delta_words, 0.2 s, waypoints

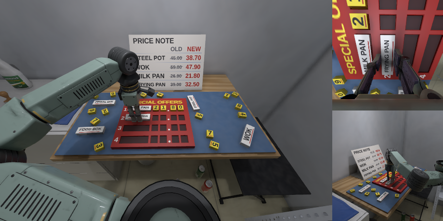R -128 410 370, 0 100 0, 2 0 -100, 31. Base. Head 4 46. Camera 460, 0 72 70, 100 0 0

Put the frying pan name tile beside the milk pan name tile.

R down 1 tipaway 0 open 11 B500500500
